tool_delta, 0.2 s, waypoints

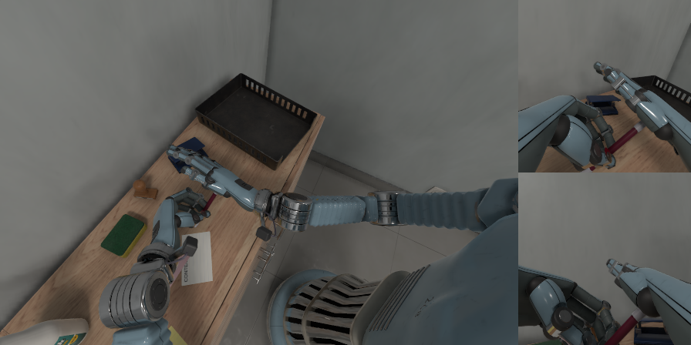R -131 520 228, -72 62 -32, -61 -35 71, 54, tips 58 140 61, 29 204 87, 5 218 92, -19 206 88, -44 175 77. L -104 531 203, 67 69 27, 52 -19 -83, 3, tips 15 -78 125, 25 -98 127, 6 -97 126, -11 -97 122, -28 -97 106. Camera 1448, 5 86 51, 100 -6 0

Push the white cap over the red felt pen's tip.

R498495515499500500499t500500500i500500501m500500501r500500500l500500500 L509500499500501501497t503485493i497511497m500505499r500503499l500500500
